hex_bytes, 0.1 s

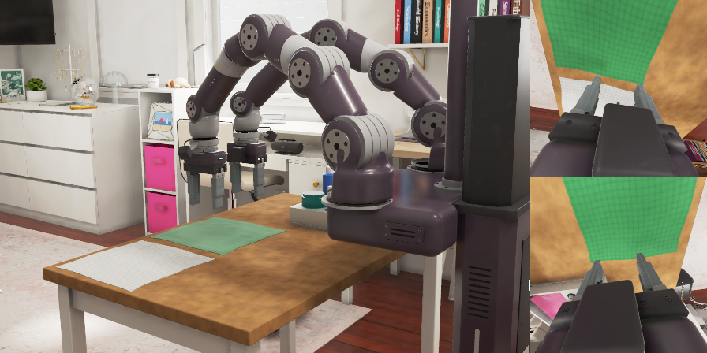R -51 356 1662, 0 100 -1, -81 0 59, 62. L -146 355 1527, 0 100 1, 81 0 -58, 62. Base. Camera 465, 0 19 98, 100 2 0

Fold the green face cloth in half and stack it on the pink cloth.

80E8178128077FB8005697F27E98157F780680057689F80A7FE
